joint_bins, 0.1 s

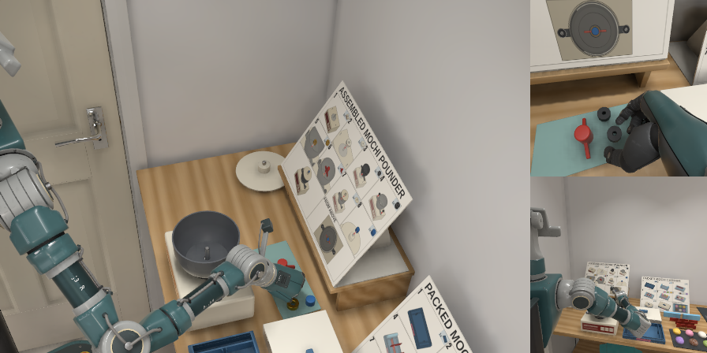R joints 12 50 -17 92 40 -55 73, 571 -346 47, 22 48 -85, 70 -69 -20, 23, tips 15 20 124, 15 73 125, 6 43 74, -10 40 66, -22 39 59. Torso joints 799. Base. Camera -42 -1171 1449, 39 58 -71, 85 -53 3

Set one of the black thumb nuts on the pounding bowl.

127 126 127 125 127 131 127 61 128 128 128 128 128 128 128 128 128 128 128 128 128 128 128 128 128 128 128
